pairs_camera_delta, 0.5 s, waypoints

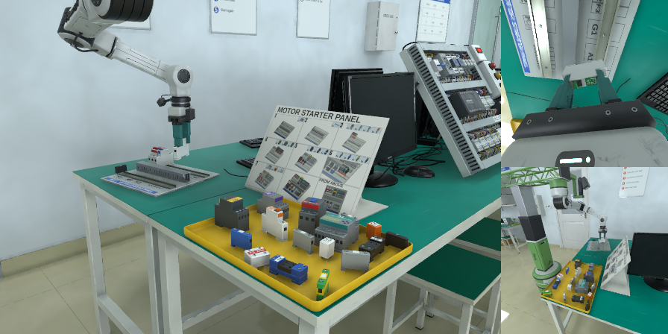R -238 -91 1390, 0 97 26, 34 -24 91, 44. Base. Camera 418, 0 -96 -26

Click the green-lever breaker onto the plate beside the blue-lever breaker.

position x=-64 y=+3 z=+98 rotation rx=+0.3 ry=+14.1 rz=+3.8 grip=-10 | base forward=+0 left=+0 turn_left=+0.0
